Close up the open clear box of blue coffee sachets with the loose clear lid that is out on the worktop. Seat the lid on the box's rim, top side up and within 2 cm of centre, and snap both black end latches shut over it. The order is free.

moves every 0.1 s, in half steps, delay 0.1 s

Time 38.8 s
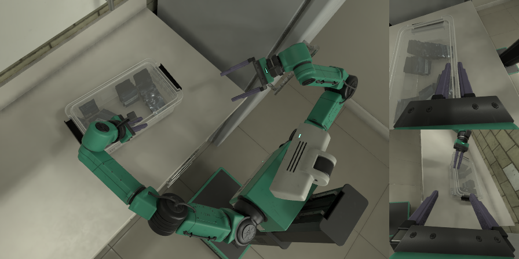C568 R558709369420556478451462579080e669715383 L491744346548573549564509423017e513708265

L504500500502500502500
L506500500504500504500
L508502500504500504500
L508506500504500504500
L506508500504500504500
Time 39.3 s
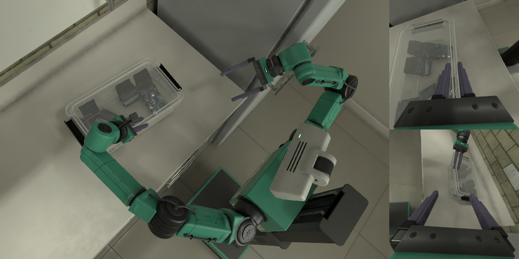C568 R558709369420556478451462579080e669715383 L492745347546573550563512424017e514707263

L502510500
L502508500
L502504498
L502500498
hold
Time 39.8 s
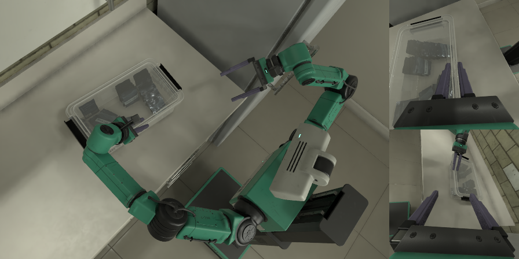C568 R558709369420556478451462579080e669715383 L492747347546573551563513424017e513707262

hold
R496502502508496500500 L502498498500500500525
R488506507520492501500
R473514517534486502500e476486507
R461520526546480500495
R448526536556476499500 L500492500
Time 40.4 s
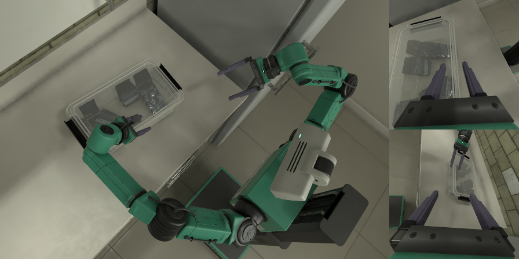C568 R554712372422559482446448566080e664711385 L492747347546573551563513424042e513708262

R438530541562472499490 L500484500
R432536545564470497500 L502482498
R430540549566468495500 L498482496500496500500
R428542549564466493500e430470503 L488482495498484498500
R426544549562466491500 L476480493496472494500
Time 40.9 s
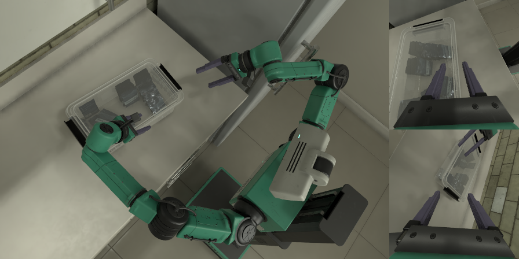C568 R536721384427569498431428511070e648703386 L491743347545573552565513426042e514706262

R426546549563466487500 L458482490494456490500
R430550549561466487497 L445486487493444488512
R498500504500500500497 L504504500500504500500
R496504508500500498497
R502500504500500500500 L518504507502516504500
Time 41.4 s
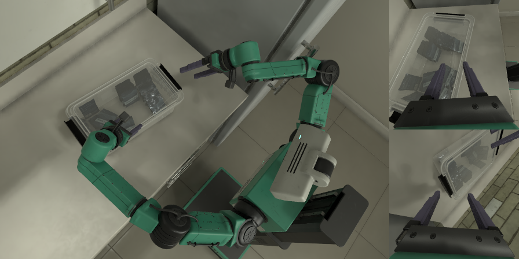C568 R527727390431572505428433483067e641701387 L487741346538573557578508438054e514706260

L502498502
hold
hold
R500480500502500504500
R496422490507498514500
R496336466517494531500 L502498500
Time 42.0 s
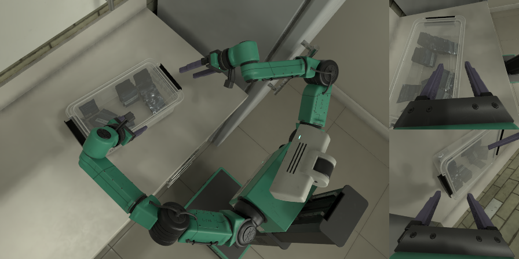C568 R527724389430571506430431482067e641700386 L487741346539573557577509437054e514705260

R509258430526492545500
R541208392529488555500 L504496494
R581196360529484561500
R613226345527482559500
R623284354524482551500
